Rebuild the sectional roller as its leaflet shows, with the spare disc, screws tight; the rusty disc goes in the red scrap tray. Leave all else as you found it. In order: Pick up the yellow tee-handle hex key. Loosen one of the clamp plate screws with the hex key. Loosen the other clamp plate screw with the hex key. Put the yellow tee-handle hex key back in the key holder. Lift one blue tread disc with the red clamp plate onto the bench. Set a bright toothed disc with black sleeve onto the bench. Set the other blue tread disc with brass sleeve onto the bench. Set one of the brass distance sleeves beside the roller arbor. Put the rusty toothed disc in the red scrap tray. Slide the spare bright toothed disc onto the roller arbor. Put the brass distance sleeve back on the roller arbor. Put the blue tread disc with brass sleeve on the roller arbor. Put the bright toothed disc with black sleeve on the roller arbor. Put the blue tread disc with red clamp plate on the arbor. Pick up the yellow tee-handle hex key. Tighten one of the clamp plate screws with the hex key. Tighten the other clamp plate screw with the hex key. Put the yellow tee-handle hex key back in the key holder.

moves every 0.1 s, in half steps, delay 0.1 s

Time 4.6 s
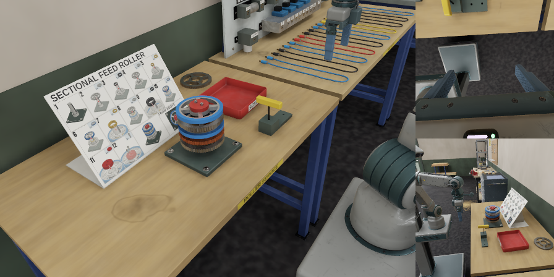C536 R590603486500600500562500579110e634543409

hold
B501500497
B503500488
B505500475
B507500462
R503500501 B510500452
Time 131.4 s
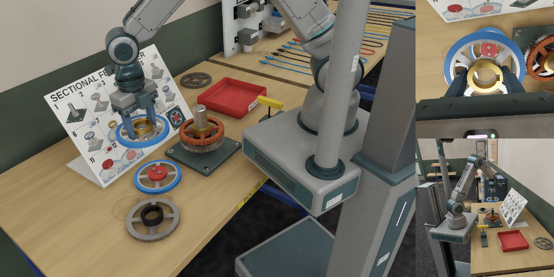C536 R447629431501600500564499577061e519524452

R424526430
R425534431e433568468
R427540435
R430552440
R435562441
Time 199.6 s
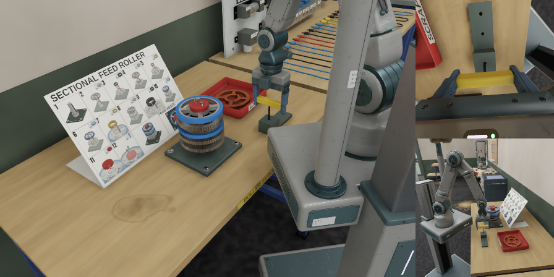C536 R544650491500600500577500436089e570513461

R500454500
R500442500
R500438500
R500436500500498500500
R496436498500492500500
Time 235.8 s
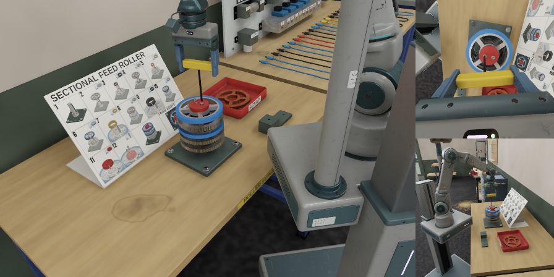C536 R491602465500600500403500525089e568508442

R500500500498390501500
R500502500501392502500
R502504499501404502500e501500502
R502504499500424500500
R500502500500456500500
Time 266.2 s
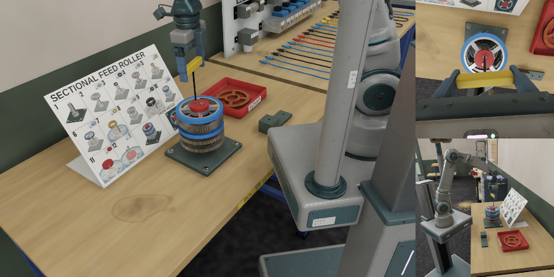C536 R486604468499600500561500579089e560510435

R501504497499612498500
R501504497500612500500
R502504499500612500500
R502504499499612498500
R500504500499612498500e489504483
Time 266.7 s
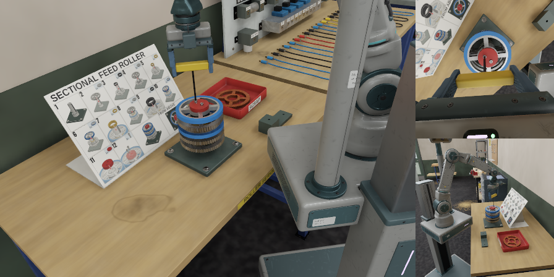C536 R486604468500600500599501487089e559510433

R499504498499612498500
R501504497500612500500
R501504497500612500500
R500504500500604500500
R500504500499566498500
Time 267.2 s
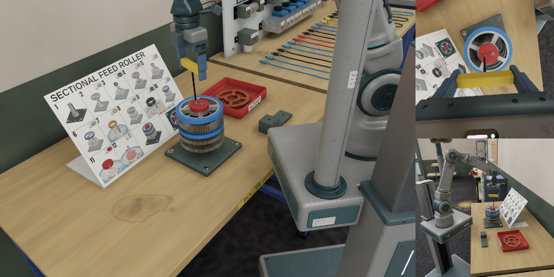C536 R486604468500600500539500408089e557511429

hold
R502504499500504500500
hold
R502502499
R500492500
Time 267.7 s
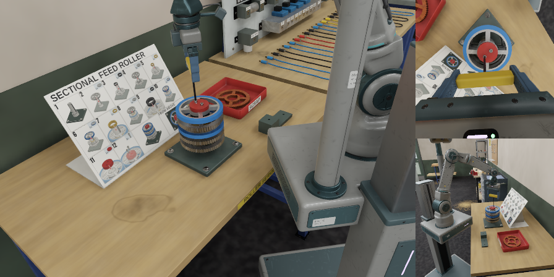C536 R486604468500600500521500402089e557511428

R500482500500492500500
R502482499500454500500
R502492499500412500500
R500500500498394501500
R500500500498392501500e503498508
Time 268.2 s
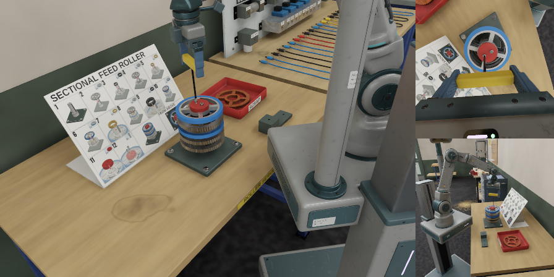C536 R486601468500600500561500421089e559510431

R500498500500390500500
R500498500500390500500
R501500502500390500500
R503500501498390501500
R502500499498390501500
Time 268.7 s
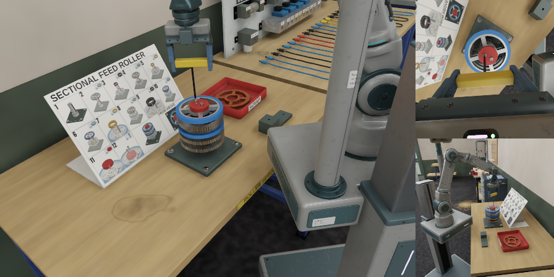C536 R486601468500600500599500512089e560509433

R500500500500390500500
R501500502500390500500
R500500500500390500500
R500500500500388500500e502500503
R500500500500388500500
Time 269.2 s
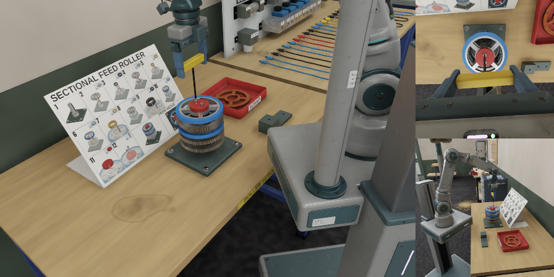C536 R486601468500600500540500592089e561509436

R500500500500390500500
R501498502498390501500
R501498502498390501500
R500500500500390500500
R500500500500390500500
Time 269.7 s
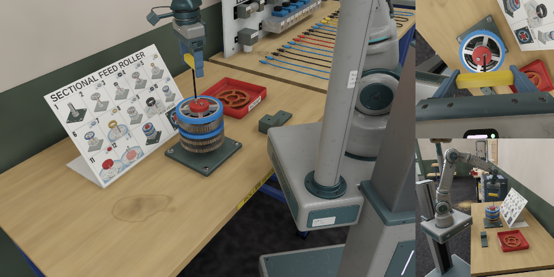C536 R487601469500600500441500581089e562509439

R500500500500390500500
R500500500498390501500
R500500500498390501500e502500503
R500500500499390503500
R499502498501392502500
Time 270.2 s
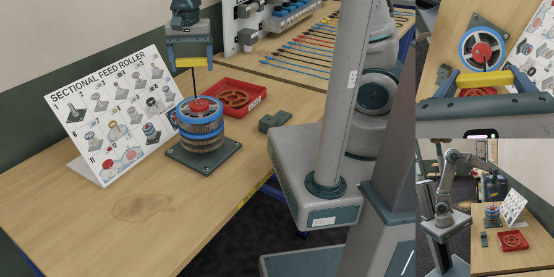C536 R486601468500600500402500480089e563509441

R500504500500404500500
R500504500500424500500
R500502500500456500500
hold
hold
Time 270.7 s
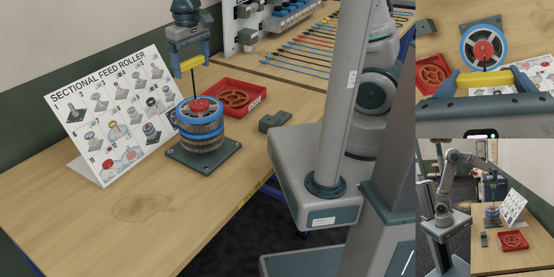C536 R486602468500600500429500430089e563510443

hold
R501508502
R501516502500506500500
R500512500500532500500
R500504500500562500500
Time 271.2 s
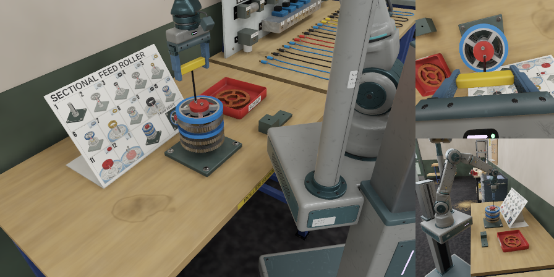C536 R486604468500600500422500438089e563510443

R500504500500588500500
R500504500500604500500
R500504500502612499500
R502504499502612499500
R503504501500612500500e492500484
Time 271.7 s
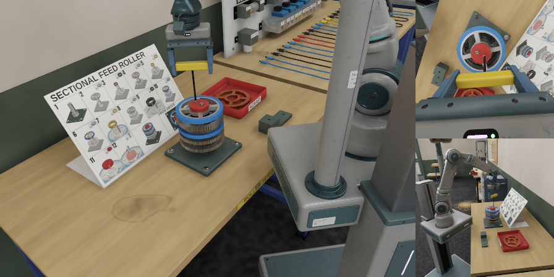C536 R486604468500600500407500536089e562510441

R503504501500612500500
R500504500501612497500
R500504500501612497500
R502504499500612500500
R502504499500612500500
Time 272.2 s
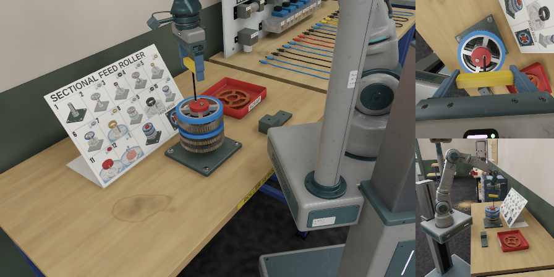C536 R486604469500600500474500597089e561510437

R502504499500612500500
R502504499499612498500
R502504499499612498500
R502504499499612498500e489502483
R502504499501612497500
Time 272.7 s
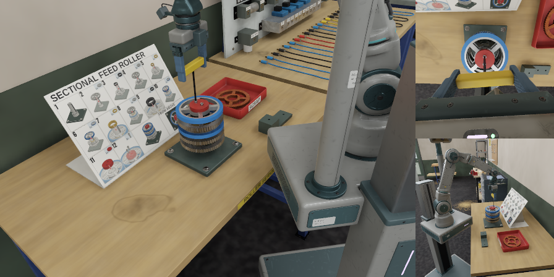C536 R486604469499600500571501571089e559510435

R501504497501612497500
R502504499500612500500
R502504499500612500500
R500504500501612497500
R500504500501612497500
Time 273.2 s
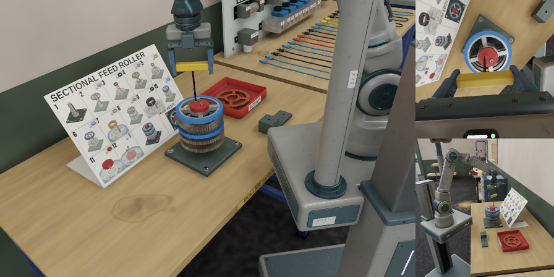C536 R486604468500600500597500475089e558510431

R500504500500612500500
R502504499500612500500e490504480
R500504500502612499500
R499504498502604499500
R500504500500566500500
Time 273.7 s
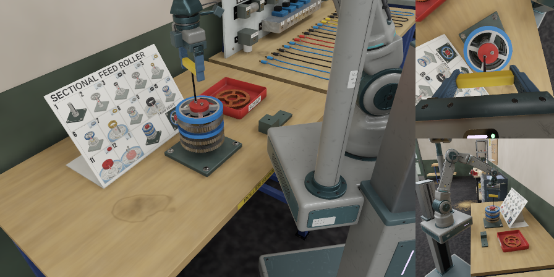C536 R486604468500600500529500404089e556511427

R500504500500524500500
hold
hold
R500492500
R500482500500492500500
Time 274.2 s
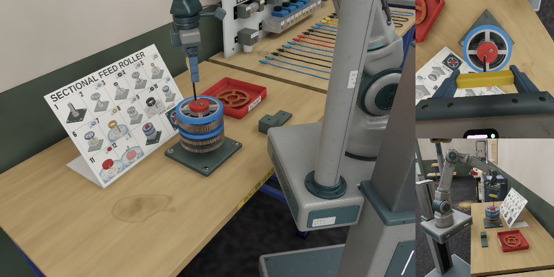C536 R486604468500600500519500402089e556511427

R502482499500454500500
R502492499500412500500
R500498500498394501500
R500500500498390501500
R502500499500390500500
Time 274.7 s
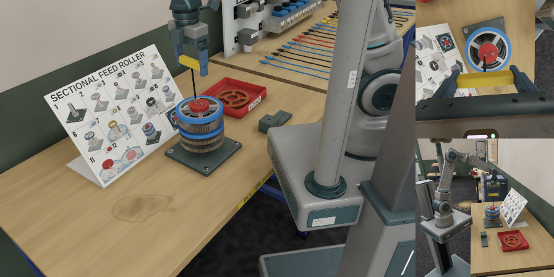C536 R486601468500600500581500441089e558510430

R503500501500390500500
R500500500498390501500
R501498502498390501500e501500506
R501498502500390500500
R499500498500390500500
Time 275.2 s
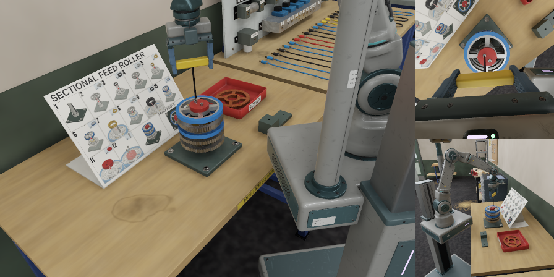C536 R486601468500600500587500549089e560510433

R500500500500390500500
R501500502500390500500
R501500502500390500500
R500500500498390501500
R500500500498388501500
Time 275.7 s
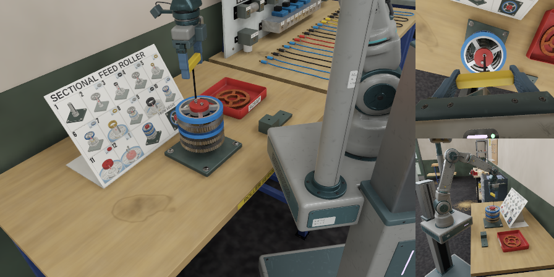C536 R486601468500600500512500599089e561509436

R500500500500388500500
R500498500500390500500
R500500500500390500500e502500503
R501500502498390501500
R500500500498390501500
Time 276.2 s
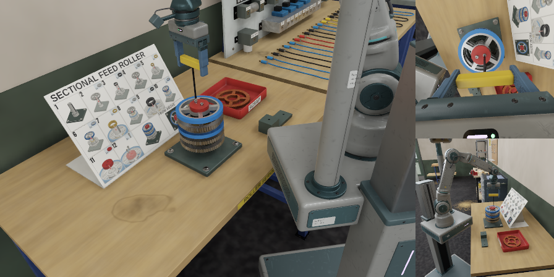C536 R486601468500600500420500560089e562509438

R500500500501390502500
R500500500501390502500
R500500500500390500500
R500502500500392500500
R500504500498404501500
